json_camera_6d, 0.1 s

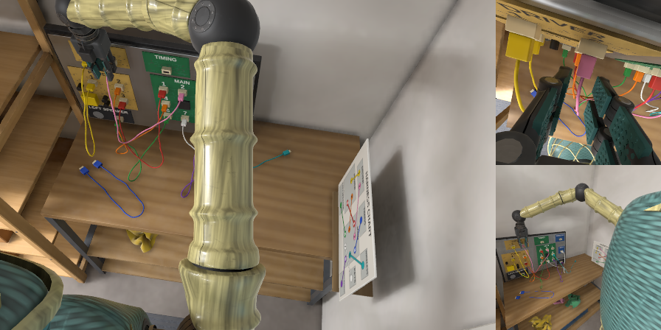R -422 -281 1086, -6 39 92, 99 16 0, 27. Camera 1954, 8 -52 -85
{"arm": {"position": [-0.422, -0.281, 1.086], "rotation": [0.145, -0.908, 0.393, 0.988, 0.156, -0.005], "gripper": 0.027}}

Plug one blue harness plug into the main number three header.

{"arm": {"position": [-0.424, -0.267, 1.061], "rotation": [0.145, -0.908, 0.393, 0.988, 0.155, -0.005], "gripper": 0.027}}
